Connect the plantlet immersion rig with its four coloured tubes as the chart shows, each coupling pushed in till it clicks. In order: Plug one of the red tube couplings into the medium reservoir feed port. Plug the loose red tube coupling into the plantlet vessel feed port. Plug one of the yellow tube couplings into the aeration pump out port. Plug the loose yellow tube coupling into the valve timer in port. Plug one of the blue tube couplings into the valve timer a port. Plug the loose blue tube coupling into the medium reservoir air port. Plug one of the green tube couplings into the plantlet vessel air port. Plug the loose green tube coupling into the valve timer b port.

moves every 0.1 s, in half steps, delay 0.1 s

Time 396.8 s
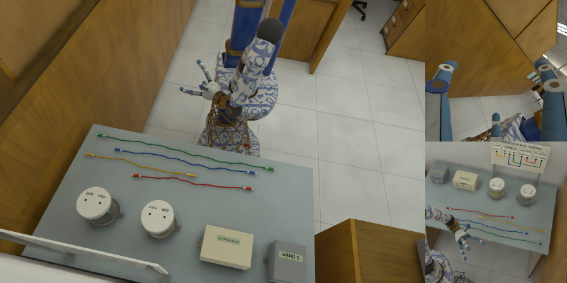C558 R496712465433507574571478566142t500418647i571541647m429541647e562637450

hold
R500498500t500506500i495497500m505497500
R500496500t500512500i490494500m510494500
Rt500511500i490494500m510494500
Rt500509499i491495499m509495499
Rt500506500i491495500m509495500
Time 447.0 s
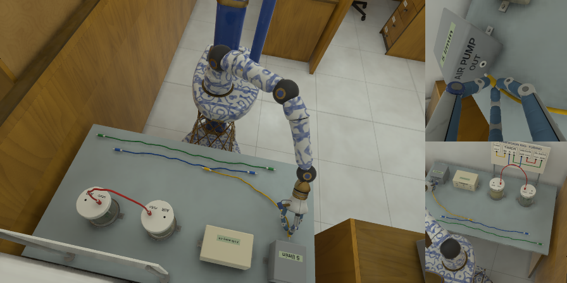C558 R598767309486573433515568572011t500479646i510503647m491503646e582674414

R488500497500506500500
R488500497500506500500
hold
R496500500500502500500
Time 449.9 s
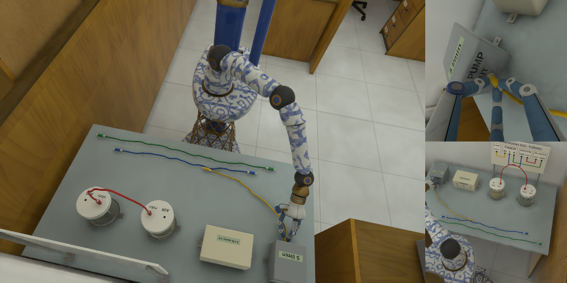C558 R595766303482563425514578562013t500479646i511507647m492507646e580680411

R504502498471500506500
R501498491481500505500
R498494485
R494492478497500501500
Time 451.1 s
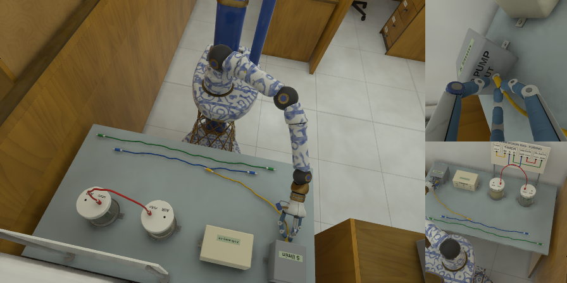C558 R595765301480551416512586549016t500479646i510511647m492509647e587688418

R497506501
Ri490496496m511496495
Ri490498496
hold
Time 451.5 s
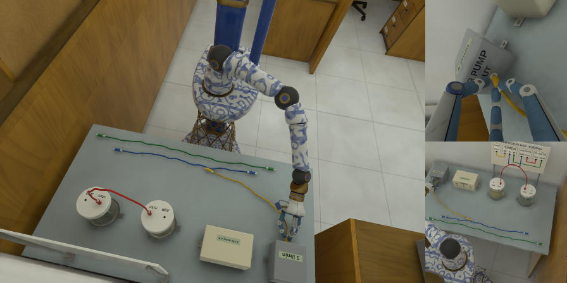C558 R595766302480550416511587549013t500479646i510508647m491506647e589689420

R497500493
R492500490
R489498487
R488496481
R488494477
R488496474
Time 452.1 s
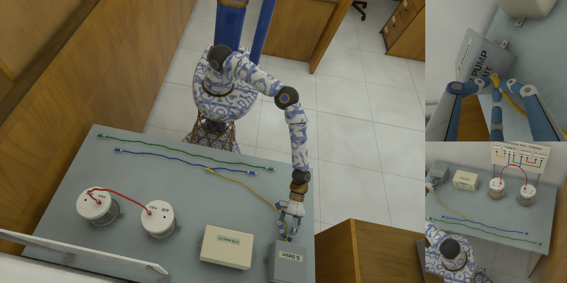C558 R595766302480550416511586549015t500479646i510510647m491508647e588688419

R489496472
hold
hold
hold
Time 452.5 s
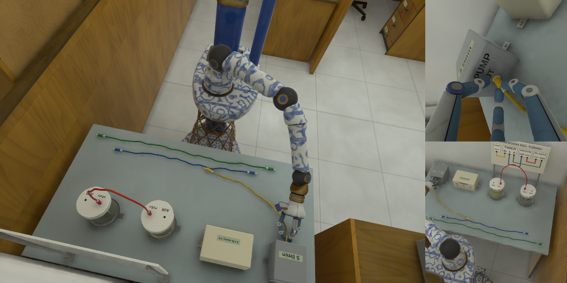C558 R594765300480551416511586549018t500479646i511513647m492511647e587688418

R494504487
R494506494
R497510501
R500510504
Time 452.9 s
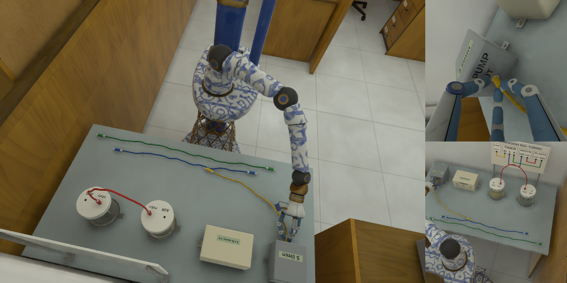C558 R594766301480550416511586549016t500479646i511510647m492509647e587688418

R500506504
R498502503i489499496m510498495
Ri489501496
R499500502i490501496m511499495
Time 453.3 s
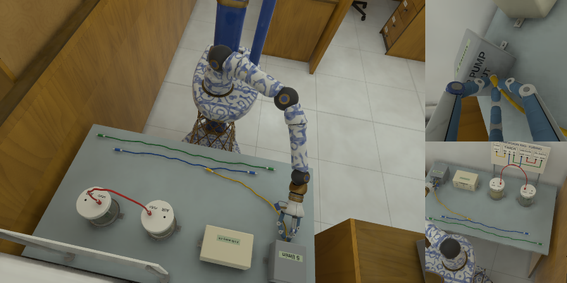C558 R594767302479550416511587548012t500479646i510506647m491505646e588689419

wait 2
Ri509505499m490507500
R501498503i510506499m488508500
R502488508i511506499m487508500
R502476513i505502500m494503500
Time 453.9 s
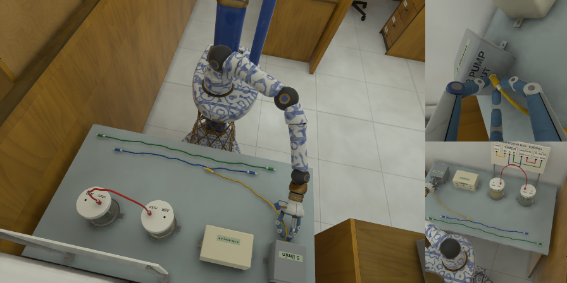C558 R594767302479550416511587548024t500479646i517510646m484510646e589689420

R500466523500504500500i500500501m500500501
R492460533501510498500i498499501m502498501
R484462542502518497500
R472470546502524497500
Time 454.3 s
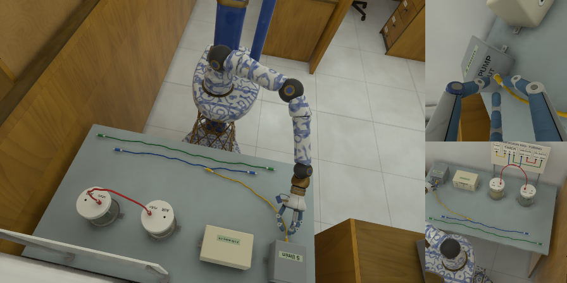C558 R593759308476550417514587548027t500479646i519511647m481511647e592682424

R461484546502532497500
R454496547503538495500
R452504546503540495500e497486501
R449506547503540495500
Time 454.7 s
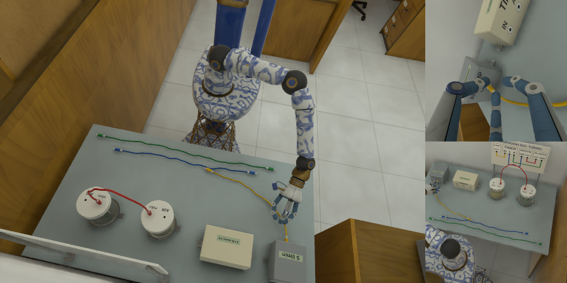C558 R584757319457553426530585544026t500479646i518511647m482510647e593674427

R449506547503540495500e488484488
R449506547504540493500e482478483
R447506546504540493500e480480479
R448504548504540493500e478480475
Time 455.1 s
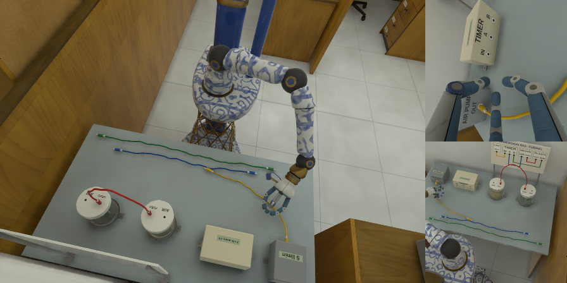C558 R574758328443556439542583536026t500479646i518511647m482510647e591671426

R446504547503542495500e472480472
R447504546503540495500e470482468
R447506546503540495500
R447506546504540493500e470484473
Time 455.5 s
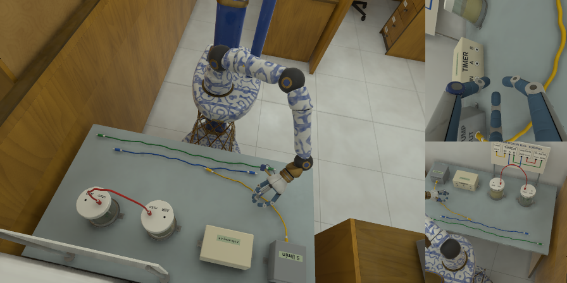C558 R562759340430559460555580522026t500479646i518511647m482510647e585665420

R447504546504542493500e464484467
R447504543504540493500e465484470
R446506544503540495500e460486469
R446504547503540495500e460486469
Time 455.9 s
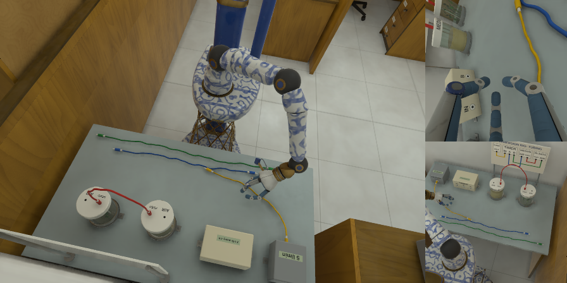C558 R553760348425563480562578509026t500479646i518511647m482510647e580663416

R446504547504540493500
R447504546504540493500
R447504546504540493500
R445504546503540495500e452486471
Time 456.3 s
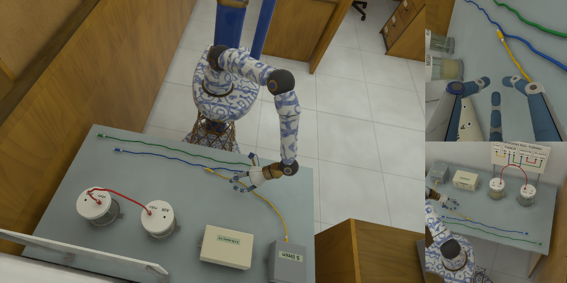C558 R542761359425566502566575493026t500479646i518511647m482510647e573659411

R445506546503538495500e446486470
R449508542503536495500e452488476
R457510537503532495500e465496481
R464512530503526495500
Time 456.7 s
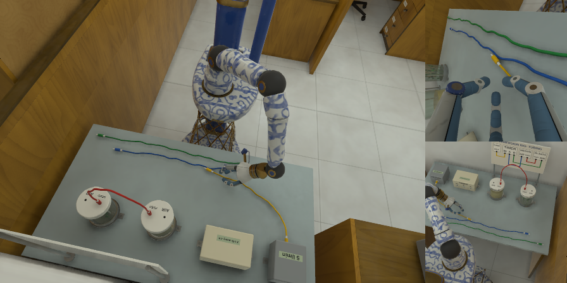C558 R530762370432569525564573475026t500479646i518511647m482510647e561656405

R474514520502518497500
R487512511501510498500e482506487
R494508506e487504490
hold
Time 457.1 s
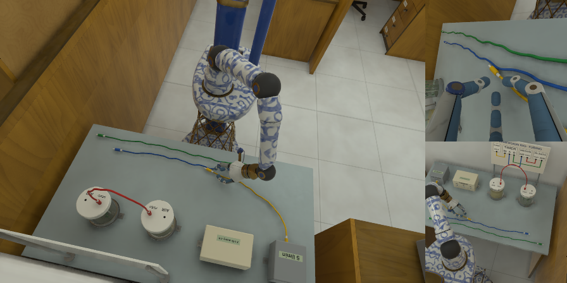C558 R527765373435569531563572470026t500479646i518511647m482510647e557657402

hold
hold
R490502506504500498500
R475506511509502496500
R459510518516502493500e454502480
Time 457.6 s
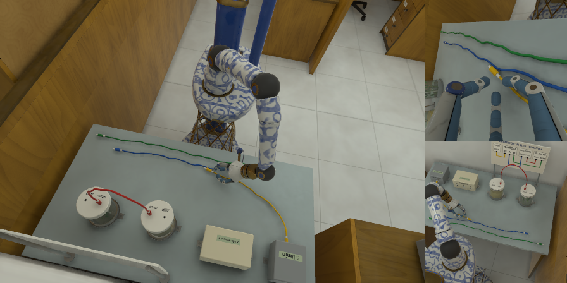C558 R526765374436570533563572471026t500479646i518511647m482510647e555657401

R450512521520502491500e440504476
R454510519517502491500e448504481
R469508514513502494500e460506485
R483510509e470508487
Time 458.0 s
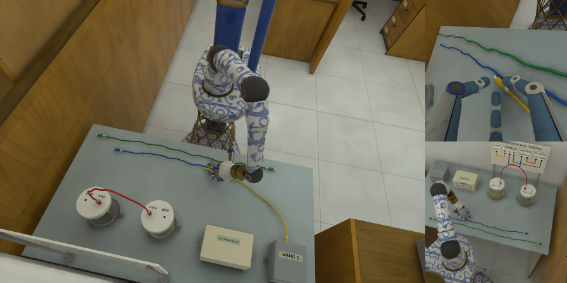C558 R517767378440568542567571479026t500479646i518511647m482510647e545658397

R493514503e480512490
R500516500e492514493
R500516500
R500514500
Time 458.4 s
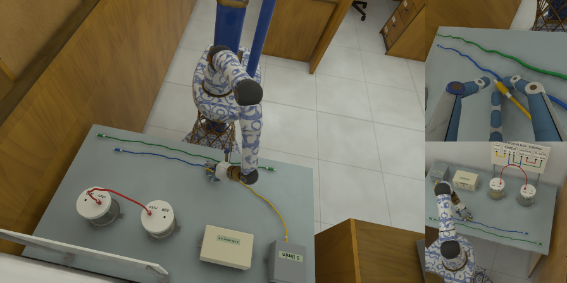C558 R515770378441568544567571480026t500479646i518511647m482510647e542660396

R500512500
R500508500
Rm499505501
hold
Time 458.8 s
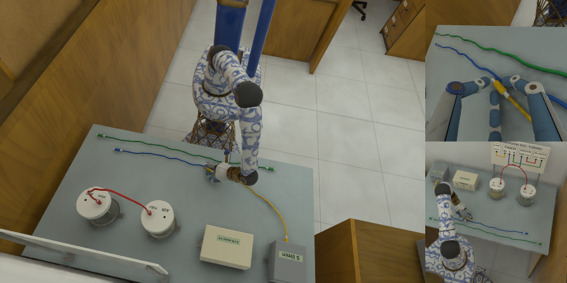C558 R516772378441568543567571480023t500479646i518509647m484506645e543661395

Ri499501500m498507502
R499504502t500498500i491496500m501503501
Ri481490493m511497500
Ri482491493m520493494
Ri486493493
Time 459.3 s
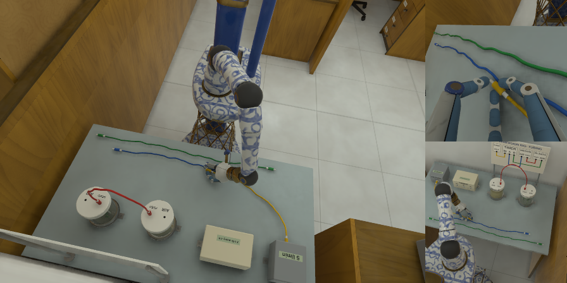C558 R516772378441568543568571480015t500477646i510503645m487503646e543661395

Ri478493487
Ri474493485
Ri475494485m515498493
Ri478496487m517499492
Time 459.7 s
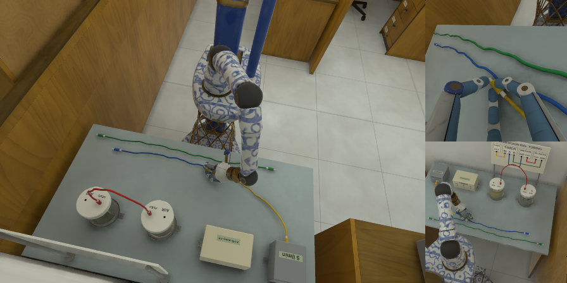C558 R515772378441568544567571480014t500477646i508499644m486500647e543662395

Rm519500492
Ri480497488m519499491
hold
hold
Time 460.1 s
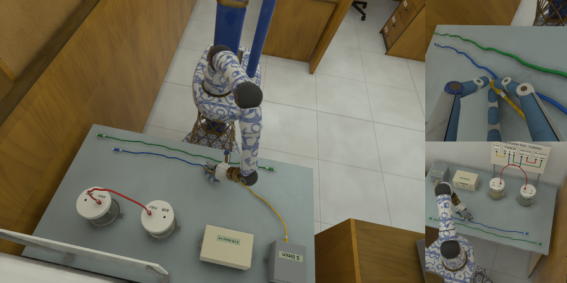C558 R515772378441568544567571480014t500477646i508499644m486500647e543662395

R500490500
R498482499497500501500
R494480490491500504500
R490484478483500509500
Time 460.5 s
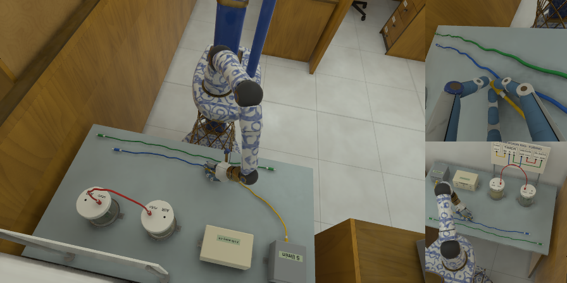C558 R515770377441569542567571478014t500477646i508499644m486500647e543659396

R486496473479500511500
R485506475480500509500
R491514483487500506500
R497516493
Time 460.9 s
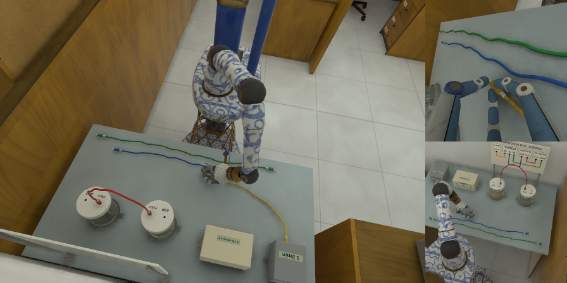C558 R512770372436570533562572469014t500477646i508499644m486500647e545658397

hold
hold
hold
R500500500i490498494m509499496
Ri499500500m501500500
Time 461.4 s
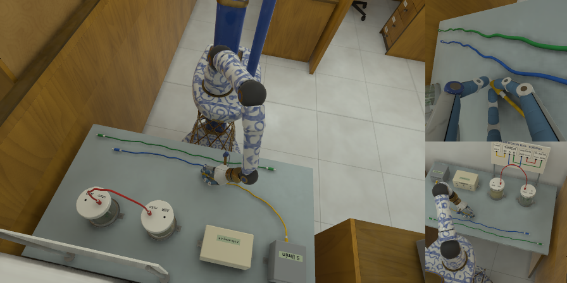C558 R512772372436569533562572468014t500477646i508499644m486500647e546660396

Rt500499500i501501500m499500500
Rt500498500i502502500m499501500
Rt500497500i502502500m499501499
Rt500499500i502502500m498502500
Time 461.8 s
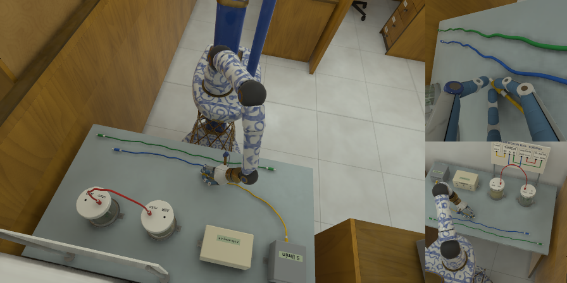C558 R512772372436569533562572468016t500476646i509500644m485501647e546660396

Rt500501500i506506501m496506500
R501498498t500503500i507508502m497507500
R513486494t500504500i506507502m499506500
R529474487i504505501m500504500
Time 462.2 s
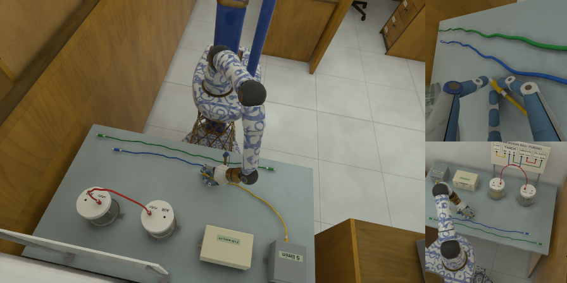C558 R512772372436569533562572468022t500476646i514505645m482506647e546660396

R543472479
R547478476
R533488484m500501500
R513494494
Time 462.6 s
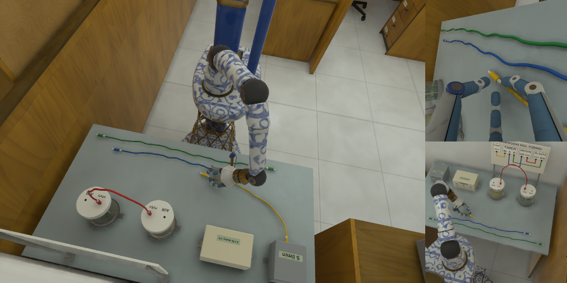C558 R521766368436569533562572468025t500479646i518510646m482510647e548660397

R503498499
R500500500
R499502502
R485504505500496500500
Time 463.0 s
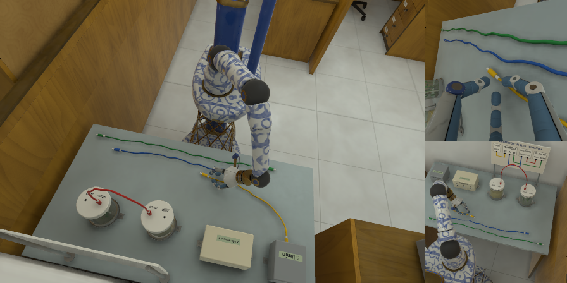C558 R522766367436569533562572468025t500479646i518510646m482510647e549660397

R471508513502494501500
R465512516501492503500
R465512516501492503500
R478512510
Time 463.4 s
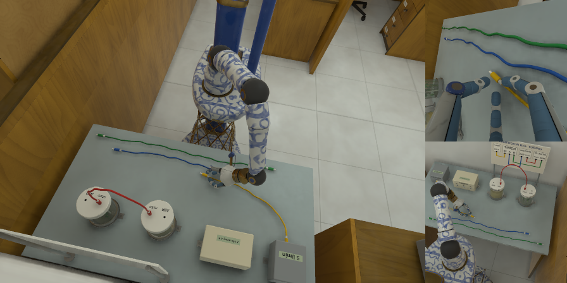C558 R517768369434569531562573471025t500479646i518510646m482510647e548659397

R491514504500498500500
R497516501
R500518500
R500516500
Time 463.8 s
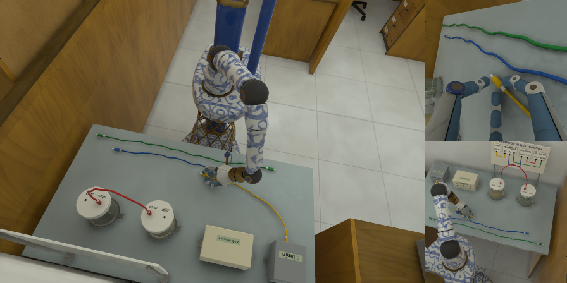C558 R514771371433568529563573473025t500479646i518510646m482510647e548660397

R500512500
Ri500503501
R497508501i500505502m500504501
Rm500506501
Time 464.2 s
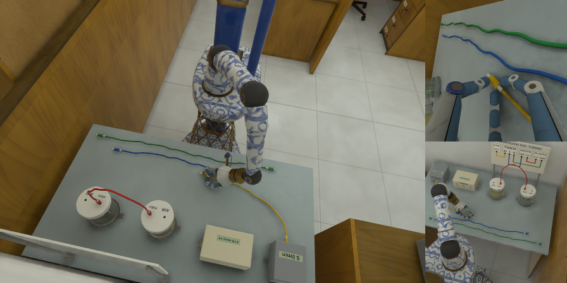C558 R514773370433568529563573473022t500479646i518506645m483506645e548662396

Ri500507502
Ri491499501m509499501
Ri479494494m520493494
Ri480495494
Ri488499496m511498496
Ri489502497m511501497
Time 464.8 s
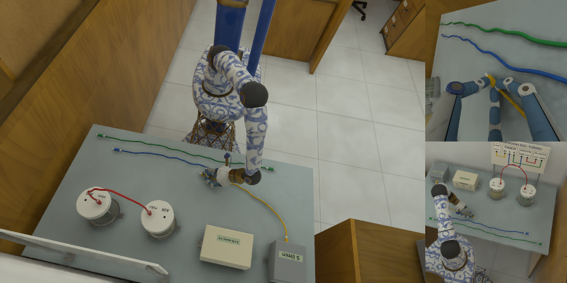C558 R514774370433568529563573473010t500479646i509501645m490502645e548662396

hold
Ri490502497m510501497
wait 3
R499496502
R500486500
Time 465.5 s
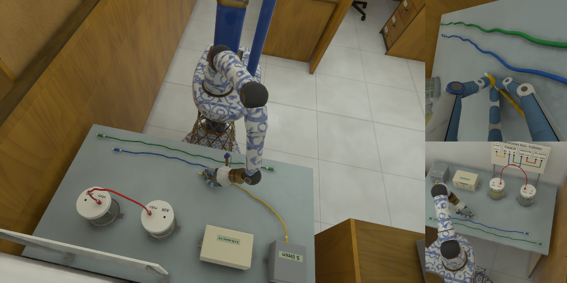C558 R514773371433568529563573473011t500479646i509502646m490503646e548662396

R503470495
R505460491
R507458488
R506466490
